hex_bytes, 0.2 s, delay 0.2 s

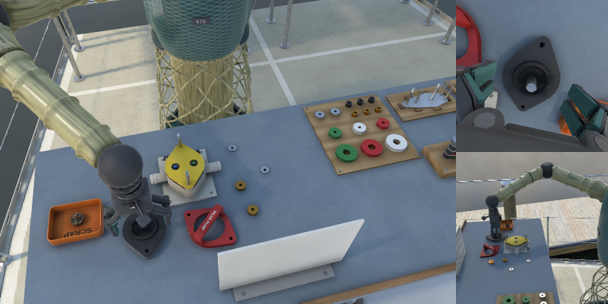R -215 827 437, 0 100 0, -97 -1 -23, 112. Base. Camera 879, 0 78 62, 100 0 0

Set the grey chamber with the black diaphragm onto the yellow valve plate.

8037FC8B881C806800000800800800
